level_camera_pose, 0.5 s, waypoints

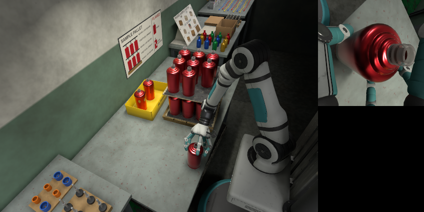R 128 918 604, -35 70 -62, -87 1 49, 84, tips 0 -56 147, 112 -36 130, 28 39 147, -27 38 147, -109 -35 133. Base. Camera 1040, -5 69 73, 100 8 0
R532730401465570438413501549084t500500500i500500500m500500500r500500500l500500500 B500500500

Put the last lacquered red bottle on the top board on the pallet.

R532730401465571438413501549064t500524496i498501502m490487496r514481493l499499499
